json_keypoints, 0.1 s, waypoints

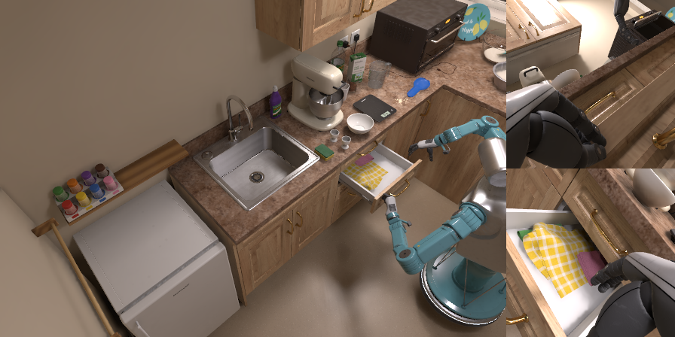R 558 -86 839, -2 -1 -100, 93 37 -2, 96, tips 15 -12 123, 21 105 124, 4 106 125. L 548 197 704, 67 -45 -59, -49 32 -81, 0, tips 15 -41 124, 21 -51 125, 4 -47 124. Base. Camera 4 1466 2399, 54 -38 -75, -63 -78 -6
{"right": {"points": [559.7, -85.6, 959.4, 503.9, -107.7, 840.4, 611.8, -65.1, 838.5], "thumb": [14.6, -11.9, 123.1], "index": [20.9, 104.8, 123.9], "middle": [4.0, 105.6, 125.1]}, "left": {"points": [466.8, 251.2, 774.3, 542.8, 200.4, 695.9, 552.6, 194.0, 712.2], "thumb": [14.7, -40.6, 123.5], "index": [21.2, -50.7, 125.2], "middle": [4.1, -47.1, 123.8]}, "base": [0.0, 0.0, 0.000]}

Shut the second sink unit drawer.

{"right": {"points": [560.0, -85.7, 959.7, 504.1, -107.7, 840.7, 612.0, -65.2, 838.7], "thumb": [14.7, -11.9, 123.1], "index": [20.9, 104.9, 123.8], "middle": [3.9, 106.0, 125.2]}, "left": {"points": [488.5, 248.7, 773.8, 566.5, 200.6, 695.8, 576.6, 194.4, 712.3], "thumb": [15.3, -43.7, 122.5], "index": [20.9, -48.5, 124.4], "middle": [3.8, -48.6, 124.5]}, "base": [0.0, 0.1, 0.000]}
